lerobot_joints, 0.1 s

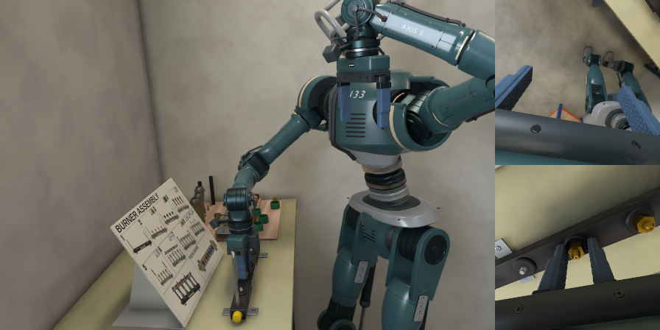R joints 52 11 -72 78 -128 90 103, 454 -11 42, 0 1 -100, -67 -75 0, 26. L joints 146 71 -103 119 127 -115 54, 289 308 475, 1 0 -100, 0 -100 0, 110. Torso joints 478. Base. Camera 842 1045 615, -36 -90 -24, -92 39 -8
{"right_j1.pos": 51.8, "right_j2.pos": 10.6, "right_j3.pos": -71.7, "right_j4.pos": 78.1, "right_j5.pos": -128.1, "right_j6.pos": 90.3, "right_j7.pos": 102.8, "right_grip.pos": 24, "left_j1.pos": 146.5, "left_j2.pos": 70.5, "left_j3.pos": -103.3, "left_j4.pos": 118.6, "left_j5.pos": 127.0, "left_j6.pos": -115.3, "left_j7.pos": 54.4, "left_grip.pos": 100, "t1.pos": 477.8, "forward.pos": 0.0, "left.pos": 0.0, "turn_left.pos": 0.0}

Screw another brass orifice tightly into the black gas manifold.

{"right_j1.pos": 52.1, "right_j2.pos": 10.7, "right_j3.pos": -71.5, "right_j4.pos": 78.6, "right_j5.pos": -127.9, "right_j6.pos": 90.8, "right_j7.pos": 103.0, "right_grip.pos": 29, "left_j1.pos": 146.5, "left_j2.pos": 70.5, "left_j3.pos": -103.3, "left_j4.pos": 118.6, "left_j5.pos": 127.0, "left_j6.pos": -115.3, "left_j7.pos": 54.4, "left_grip.pos": 100, "t1.pos": 477.9, "forward.pos": 0.0, "left.pos": 0.0, "turn_left.pos": 0.0}
